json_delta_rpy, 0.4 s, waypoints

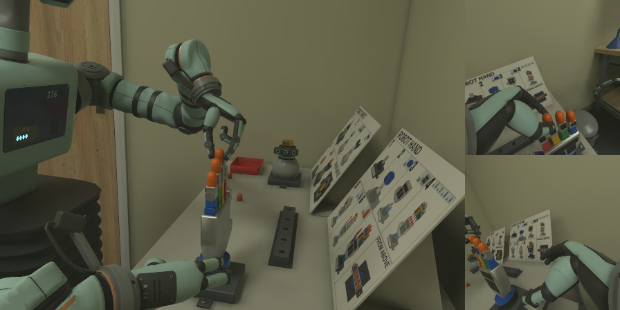R 571 -281 152, -11 92 -38, 98 16 8, 63, tips 12 1 104, 18 77 105, 3 77 105. L 558 -87 251, -2 -48 -88, -100 -1 2, 6, tips 13 -25 104, 13 -50 105, 6 -38 53. Base. Camera 707 -669 411, -21 94 -26, 97 22 4

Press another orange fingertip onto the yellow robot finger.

{"right": {"position": {"x": -0.3, "y": 0.0, "z": 0.1}, "grip": 0.79, "thumb": {"thumb_x": 0.1, "thumb_y": -0.4, "thumb_z": 0.0}, "middle": {"middle_x": 0.0, "middle_y": -0.3, "middle_z": 0.0}}, "left": {"position": {"x": -0.5, "y": -0.2, "z": -15.1}, "grip": 0.00, "thumb": {"thumb_x": 3.0, "thumb_y": -28.1, "thumb_z": -12.0}, "index": {"index_x": 5.2, "index_y": 26.2, "index_z": -14.0}, "middle": {"middle_x": 0.0, "middle_y": 0.5, "middle_z": 0.6}}}
